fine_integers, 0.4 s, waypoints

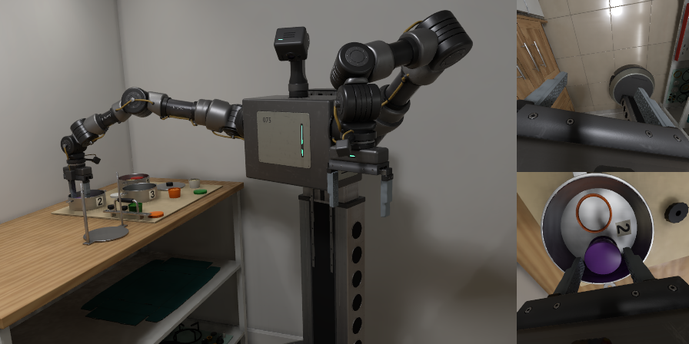R 431 -788 904, 0 0 -100, -24 97 0, 65. L 452 475 1083, 0 0 -100, 0 -100 0, 110. Base. Camera 1290 1008 1368, -70 -68 -21, -69 72 -4
43101,-78839,90371,-3838,31179,4,6464,45170,47510,108252,31415,11,-8,11000,0,0,0

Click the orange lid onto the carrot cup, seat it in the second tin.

42856,-78072,94603,-3832,31180,-2,6464,45158,47536,108255,31414,11,-2,11000,-5,1,4
